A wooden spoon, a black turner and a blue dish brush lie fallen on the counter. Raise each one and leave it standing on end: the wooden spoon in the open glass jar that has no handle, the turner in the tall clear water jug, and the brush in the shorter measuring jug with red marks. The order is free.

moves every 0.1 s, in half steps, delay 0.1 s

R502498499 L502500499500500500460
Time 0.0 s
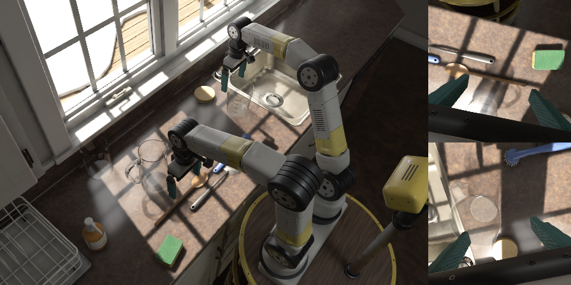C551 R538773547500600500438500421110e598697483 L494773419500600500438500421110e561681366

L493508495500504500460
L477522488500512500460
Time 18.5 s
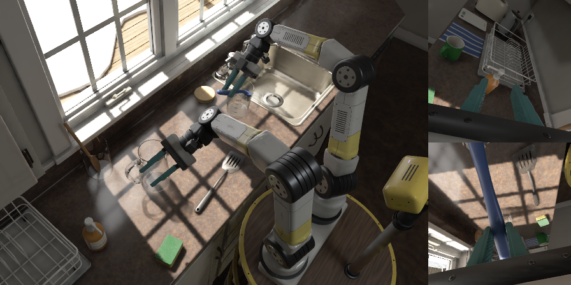C551 R529749510450575457569504427024e621687472 L465748408426549454434463565043e560680372

R507436583477506524500
R510444584475506525500
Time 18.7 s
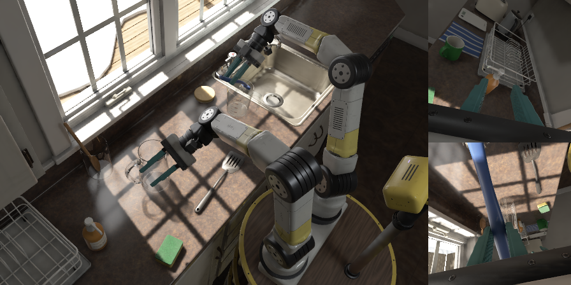C551 R529741519442566452567504426024e621690479 L465748408426549454434463565043e560680372

R513456580473506526500
R517476575473508526500
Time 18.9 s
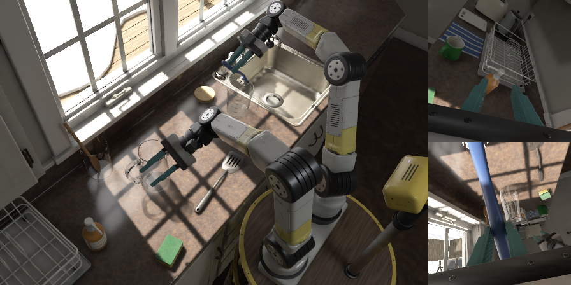C551 R530735529435555447565504424024e621695487 L465748408426549454434463565043e560680372

R521500571472508525500
R521516559476506523500
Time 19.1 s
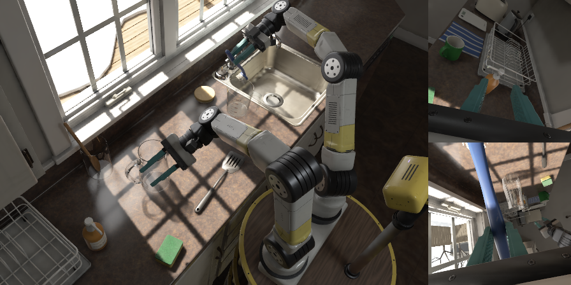C551 R532733537429543444562502422024e621701495 L465748408426549454434463565043e560680372

R517526543482504517500
R511520524490502510500
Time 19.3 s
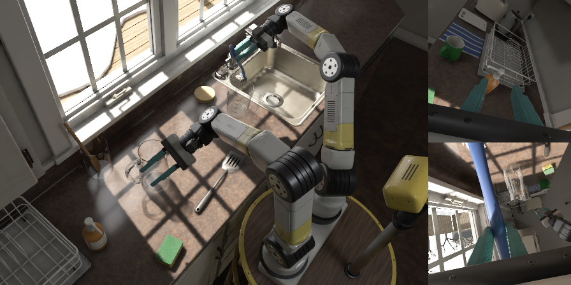C551 R535736544425532443561500421024e623707502 L465748408426549454434463565043e560680372

R504508507 L500500496
hold
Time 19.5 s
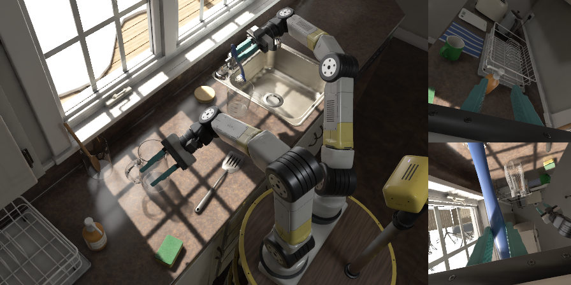C551 R536738547423527442560500420024e624710505 L465748408426549454434463565043e560680372

hold
hold
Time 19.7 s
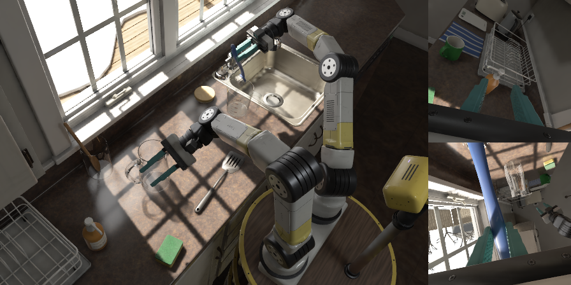C551 R536738546423528442560500420024e624711506 L465748408426549454434463565043e560680372

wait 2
R501498493
R500498491
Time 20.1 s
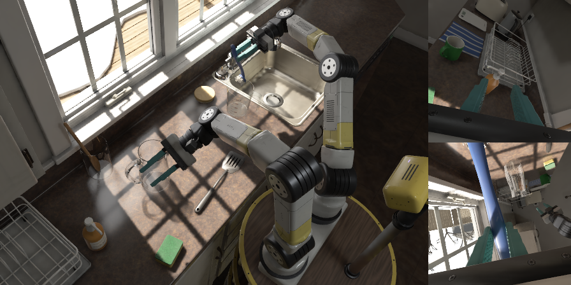C551 R536738546423528442560500420024e624710506 L465748408426549454434463565043e560680372

hold
hold
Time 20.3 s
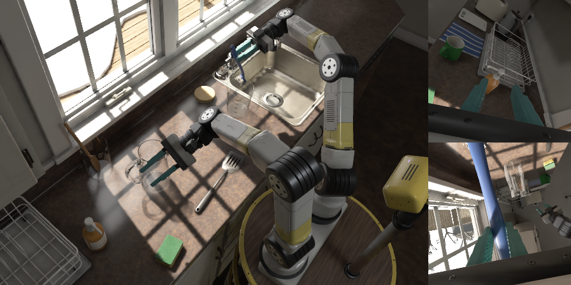C551 R535738546423528442560500420024e624710505 L465748408426549454434463565043e560680372

hold
R501520497500502500500
R502544499
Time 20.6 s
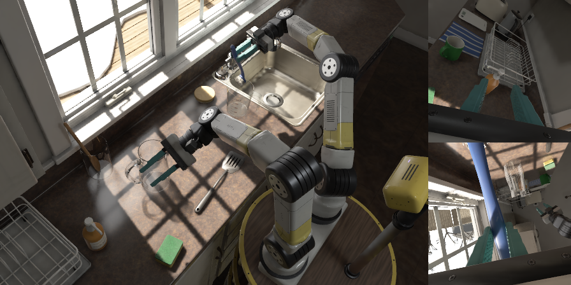C551 R535738546423528442560500420024e624710505 L465748408426549454434463565043e560680372

R502564499
R501576497
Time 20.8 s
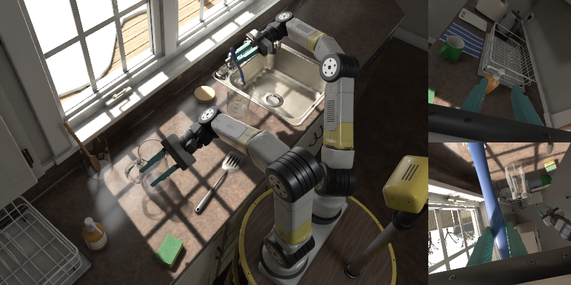C551 R535743546423528443560500420024e624710506 L465748408426549454434463565043e560680372

R501582497
R501582497
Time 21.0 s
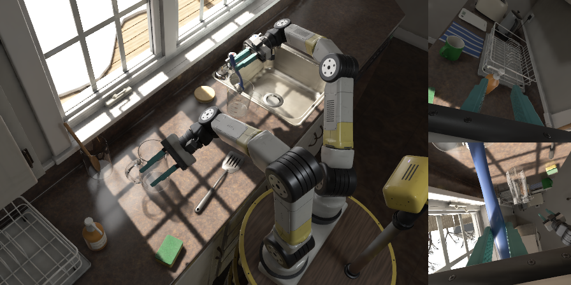C551 R535751546423527443560500420024e625712507 L465748408426549454434463565043e560680372

R501582497
R501578497502500499500
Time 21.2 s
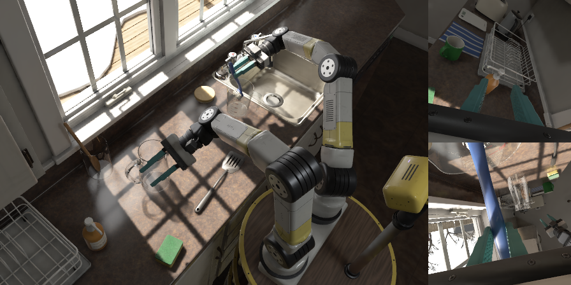C551 R535761546423527443560500420024e625715510 L465748408426549454434463565043e560680372

R501562497
R501544497
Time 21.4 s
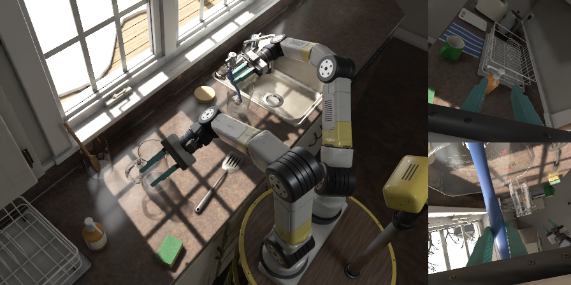C551 R535770546423527443560500420024e625718512 L465748408426549454434463565043e560680372

R503528496
R503516496
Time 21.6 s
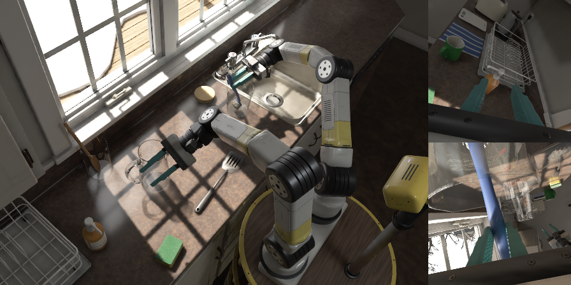C551 R535775546423528443560500420024e625720513 L465748408426549454434463565043e560680372

R501506497
hold
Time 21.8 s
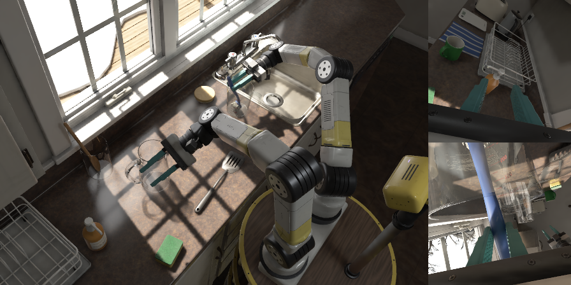C551 R536777546423528443560500420024e625721514 L465748408426549454434463565043e560680372

hold
R501502497500500500531
hold
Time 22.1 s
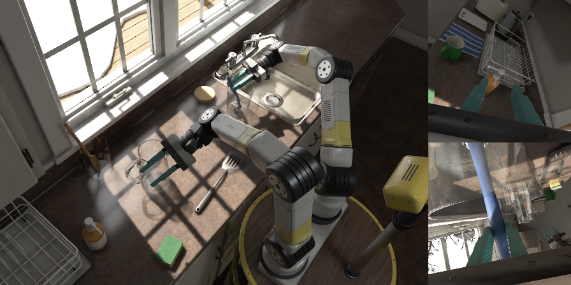C551 R535777546423528443560500420024e625721514 L465748408426549454434463565043e560680372

hold
hold
hold
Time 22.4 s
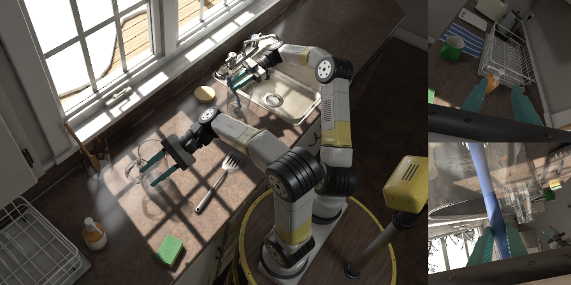C551 R535778546423528443560500420032e625721514 L465748408426549454434463565043e560680372

hold
R501496497
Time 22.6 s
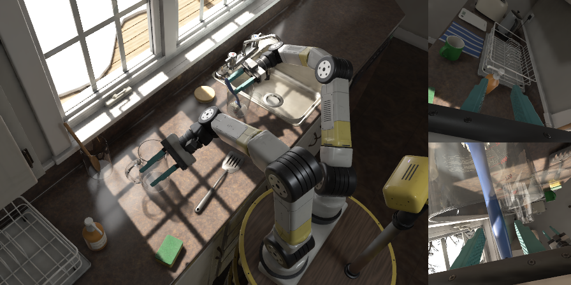C551 R535778546423528443560500420055e625721514 L465748408426549454434463565043e560680372

hold
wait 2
R517492506 L522514506502500499507
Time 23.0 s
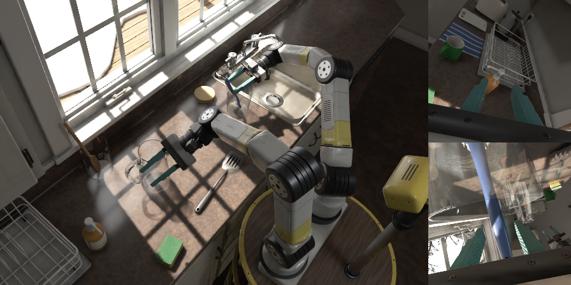C551 R535778546423528443560500420055e625721514 L465748408426549454434463565043e560680372

R533484514502502499500 L545534519504500495500
R539480513501510490500 L564552528508500486500
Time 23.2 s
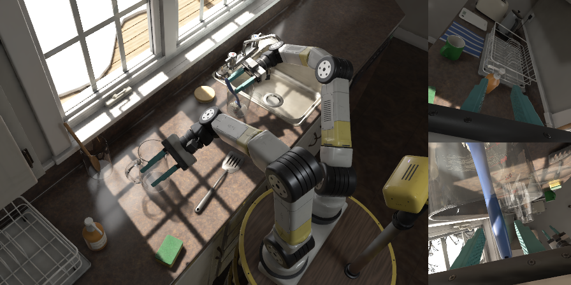C551 R537777547423528443560500420055e625721514 L467750409427550454434463565043e561680372

R538478506498516480500 L576564533512500477500
R534476499498520476500 L581570535517502472500
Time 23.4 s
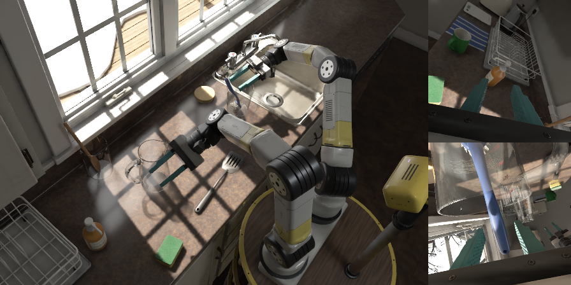C551 R541775549422531446557498418055e628718512 L474755413429554455432464564043e561680373

R528478493500520475500 L578570537519502469500
R526478485501520472500 L573570533520500466500
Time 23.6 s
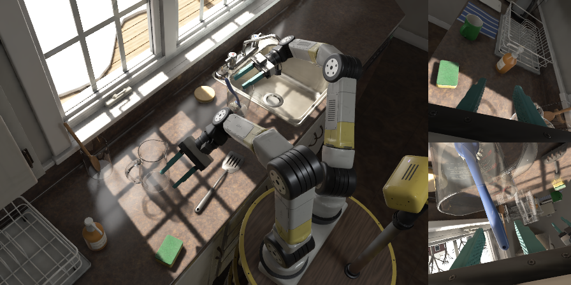C551 R545773549421538451550493414055e629712507 L483763417435564459429467562050e561680373

R524476482501522472500 L568570531520500466500
R523474476500522475500 L563568527521502468500
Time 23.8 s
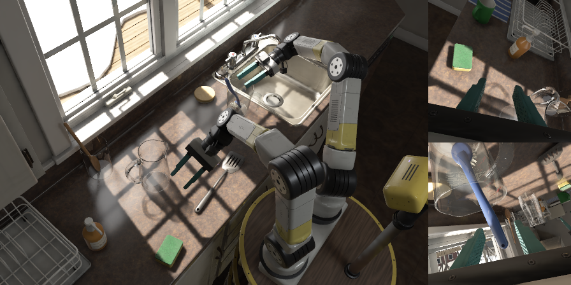C551 R548771548422546458542488410055e630705501 L491771421443574465425472560050e562680373

R524472468499520473500 L558566525521502468500
R522470462501520472500 L552564524520500466500
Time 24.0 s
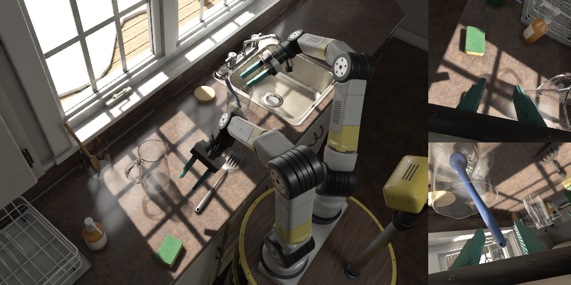C551 R551768546423553465532484407055e630699493 L498779425453583471423476559050e562680373

R522468458501520472500 L547564522520500466500
R521462447500518475500 L542562518521502468500
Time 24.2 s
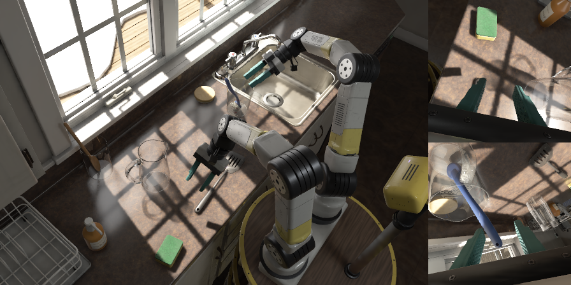C551 R553765542427561471522481404055e630693484 L504786428464590477420482557050e561680374

R521460440499518478500 L536560515521502468500
R517464445498512485500 L530558513521502468500
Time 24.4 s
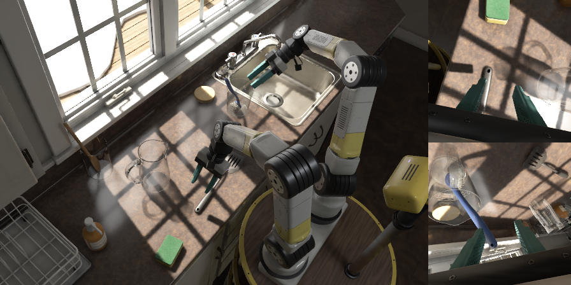C551 R555761537431568476513479403055e631688474 L509794430475596485418488556050e560681374

R511472457501504493500 L526556510519502469500
R505484476 L518552508514500476500
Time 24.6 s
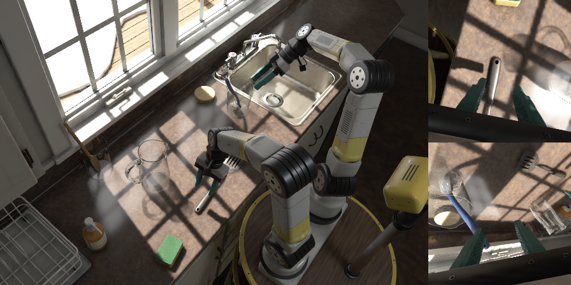C551 R558757531434572479506478403055e632684465 L512800432487599492418494556050e557681375

L511544503510500485500
L504526500
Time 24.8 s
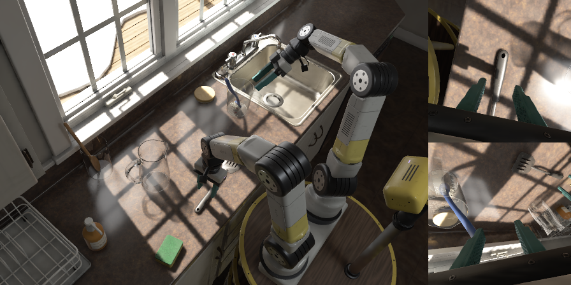C551 R558755528435573480506479402055e632683462 L514806433497600498417499556050e554682377

hold
R503498496 L501498497502500499500
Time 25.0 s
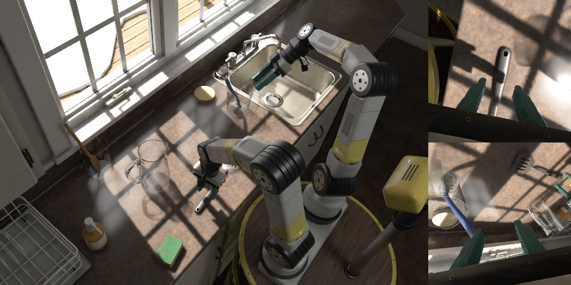C551 R558755528435573480506478403055e632683462 L515810433500600500417500556050e552683379

hold
hold
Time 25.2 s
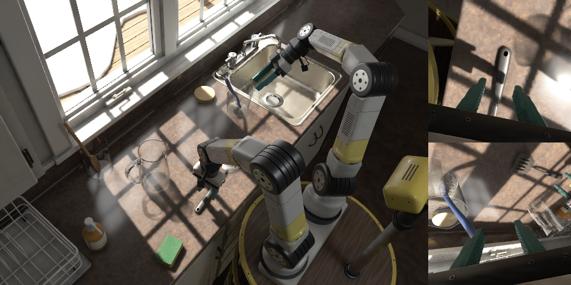C551 R558755528435573480506478403055e632683462 L515810433500600500417500556050e552683378

hold
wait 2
R502498499
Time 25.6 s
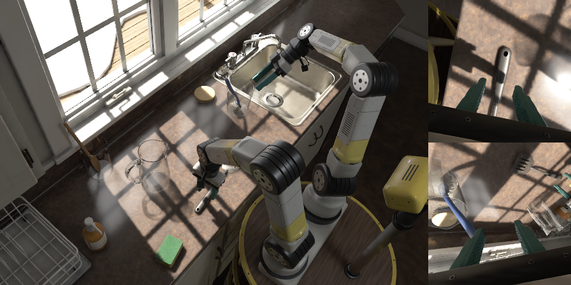C551 R558755528435573479506478403055e632683462 L515810433500600501417500556050e552683378

hold
hold
hold
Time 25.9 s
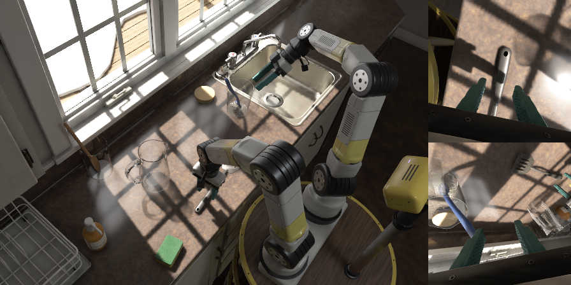C551 R558755528435573480506478403055e632683462 L515810433500600501417500556050e552683378

L501518497500494500500
L498538497498488501500
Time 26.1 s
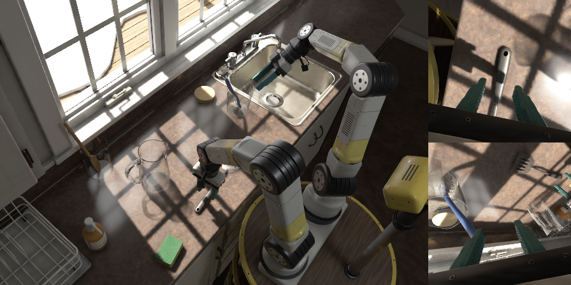C551 R558755528435573480506478403055e632683462 L515810433500600501417500556050e552683378

L498546497
L501546497500498500500
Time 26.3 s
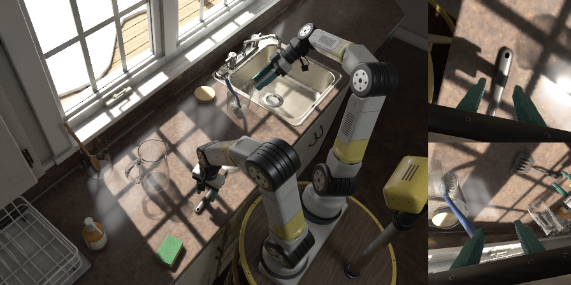C551 R558755528435573480506478403055e632683462 L514815433500600500414500552050e549684381

L501536497
L501522497
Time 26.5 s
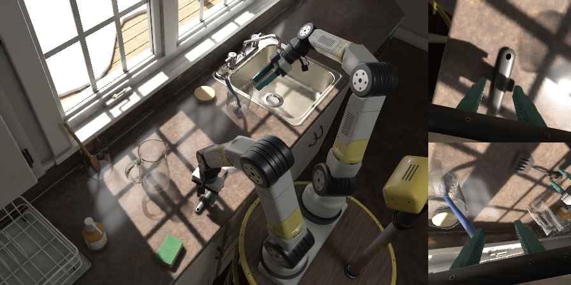C551 R558755528435573480506478403055e632683462 L514820433500600500414500551050e546685384

L501508497
hold
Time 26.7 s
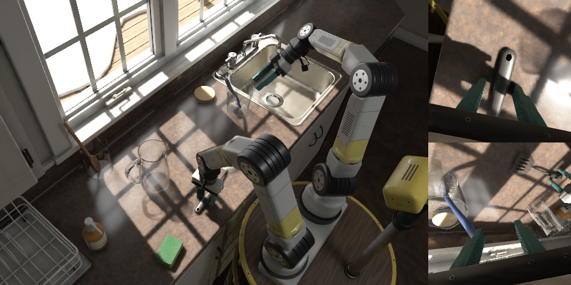C551 R558755528435573480506478403055e632683462 L514822433500600500414500552050e545686386

hold
L502500499500500500460
L502500499500500500460
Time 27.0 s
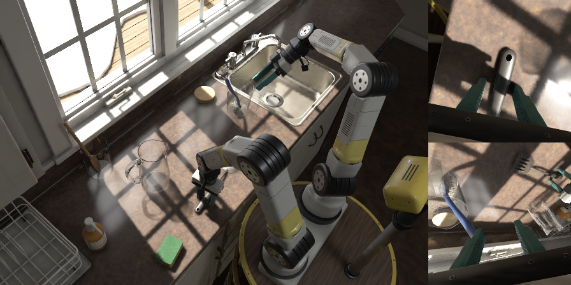C551 R558755528435573480506478403055e632683462 L514822433500600500414500552050e545686386

L501498497500500500460
hold
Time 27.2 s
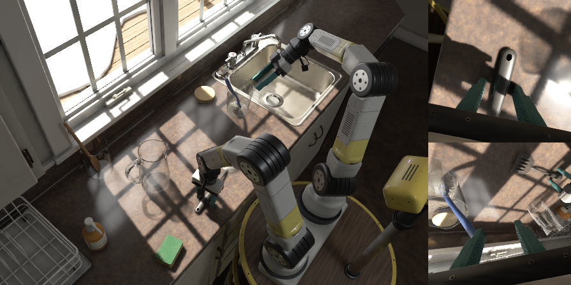C551 R558755528435573480506478403055e632683462 L514822433500600500414500552050e544686386

hold
L500500500500500500462
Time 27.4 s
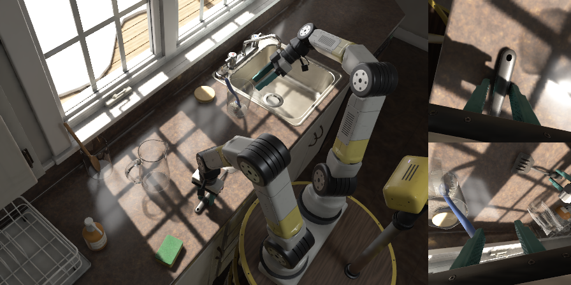C551 R558755528435573480506478403055e632683462 L514822433500600500414500552027e545686386

hold
hold
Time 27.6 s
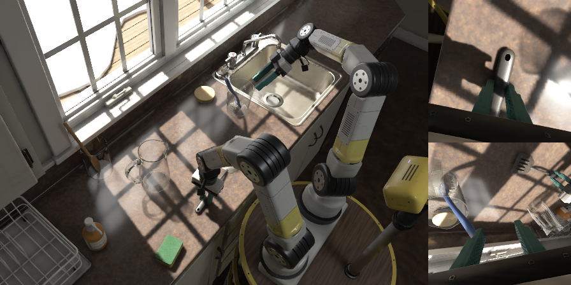C551 R558755528435573480506478403055e632683462 L514822433500600500414500552023e544686386

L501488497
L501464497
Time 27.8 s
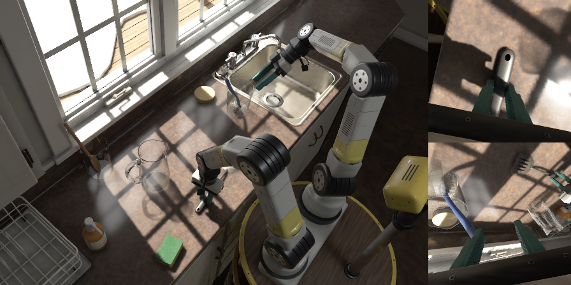C551 R558755528435573480506478403055e632683462 L514822433500600499414501552023e544686386

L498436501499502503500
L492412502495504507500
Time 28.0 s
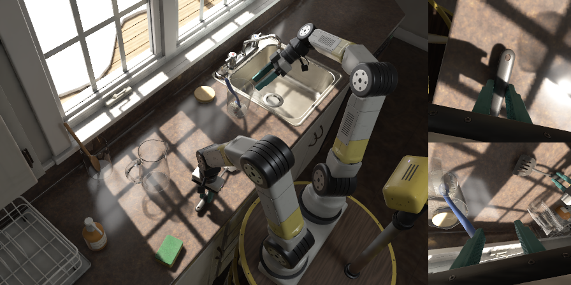C551 R558755528435573479506478403055e632683462 L514817433500600499414500552023e547685384

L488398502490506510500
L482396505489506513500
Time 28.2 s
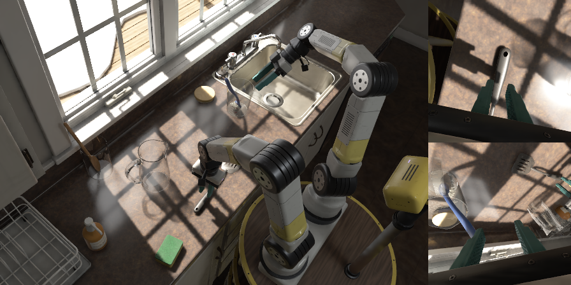C551 R558755528435573479506478403055e632683462 L513806434496600497415498553019e552683379

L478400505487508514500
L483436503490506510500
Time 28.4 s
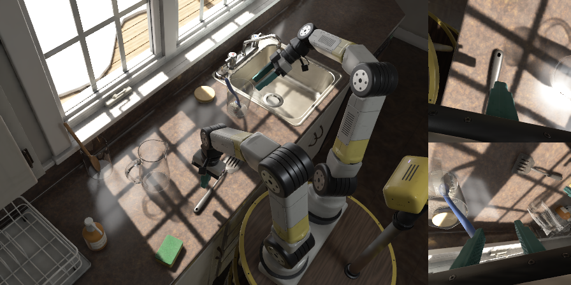C551 R558755528435573479506478403055e632683462 L511795434491599493417496556000e556681376

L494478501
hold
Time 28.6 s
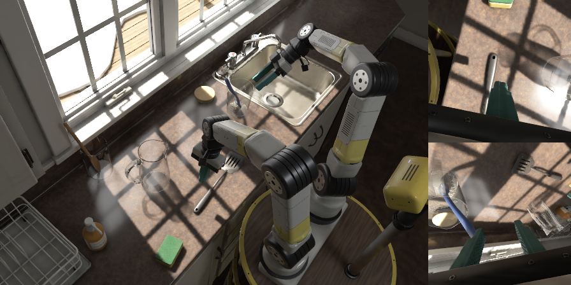C551 R558755528435573479506478403055e632683462 L509789435487599490418495557000e558681374

L501500497500500500540
L504512495502500499540
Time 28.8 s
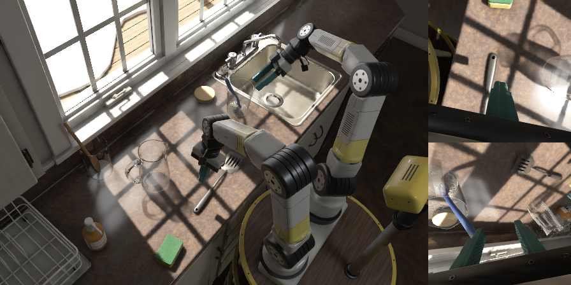C551 R558755528435573479506478403055e632683462 L509789435488599490418496557000e558681375

L510534492504498495540
L515558489507496492540
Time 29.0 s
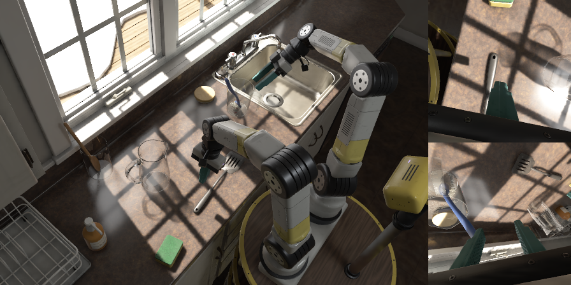C551 R558755528435573479506478403055e632683462 L510791435488599491418496557006e558681375

L516576489511494487534
L514574492513494486500
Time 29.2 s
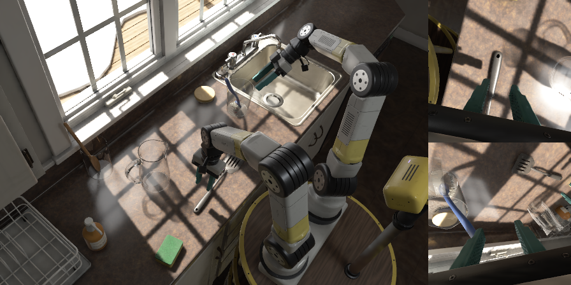C551 R558755528435573480506478403055e632683462 L511799434492599493417497556049e556681376

L510556494512494489500
L507532496508496493500
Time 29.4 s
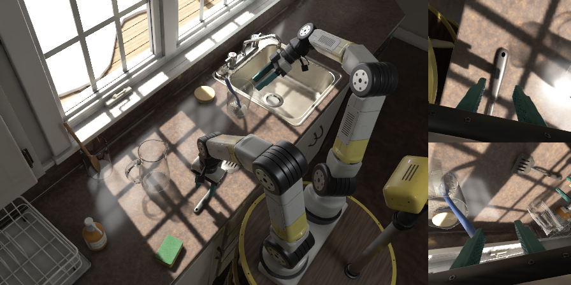C551 R558755528435573480506478403055e632683462 L513807433498600498415499553051e553682378

L502510499
hold
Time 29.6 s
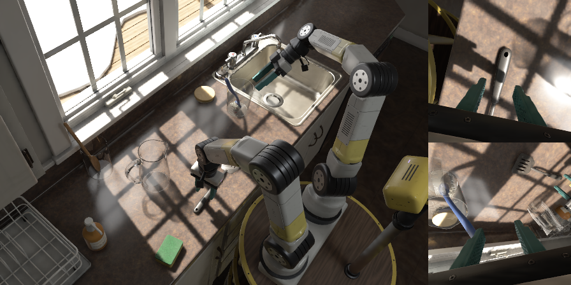C551 R558755528435573480506478403055e632683462 L513810433500600500415500552051e551683379

L501500497
hold
L501512497
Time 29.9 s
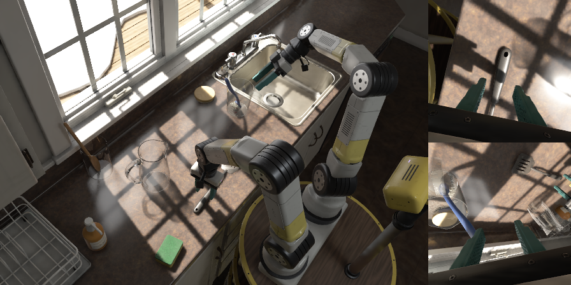C551 R558755528435573480506478403055e632683462 L513810433500600500415500552051e551683379

L502532499
L503544498499500498500
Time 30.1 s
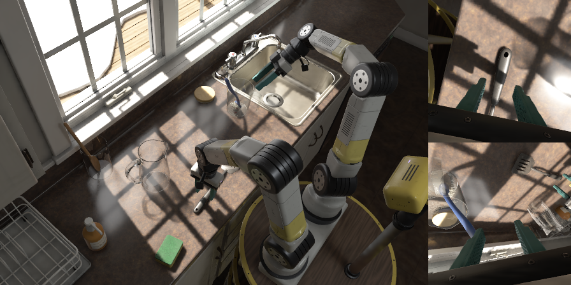C551 R558755528435573480506478403055e632683462 L513812433500600500415500552051e550683379

L501546497
L501538497
